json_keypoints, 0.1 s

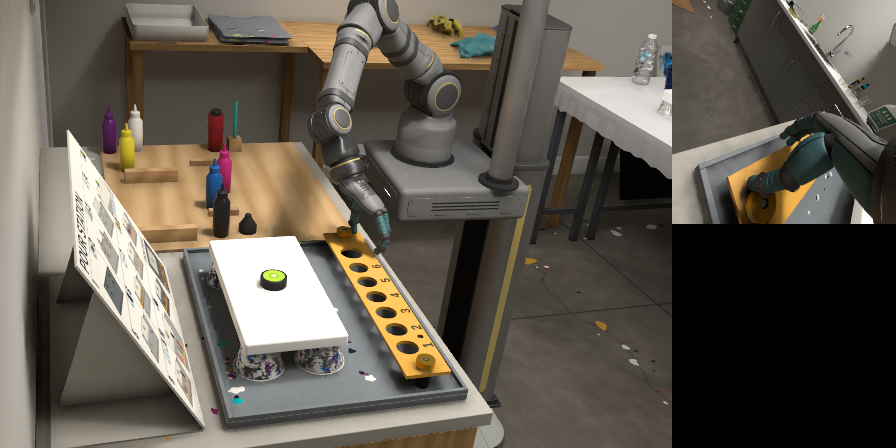R 317 396 61, -1 0 -100, -50 87 0, 64, tips 24 -1 104, 18 75 106, 3 76 106. Base. Camera 772 1614 741, -28 -85 -45, -96 26 10
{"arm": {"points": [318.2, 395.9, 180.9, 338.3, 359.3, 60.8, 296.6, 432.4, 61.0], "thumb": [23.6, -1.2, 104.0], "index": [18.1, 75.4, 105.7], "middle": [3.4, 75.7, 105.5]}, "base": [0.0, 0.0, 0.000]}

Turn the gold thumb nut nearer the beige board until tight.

{"arm": {"points": [334.9, 400.4, 180.4, 353.9, 367.5, 60.3, 315.5, 433.8, 60.6], "thumb": [16.6, 6.8, 104.0], "index": [18.1, 76.3, 105.7], "middle": [3.3, 75.6, 105.8]}, "base": [0.1, 0.1, 0.000]}
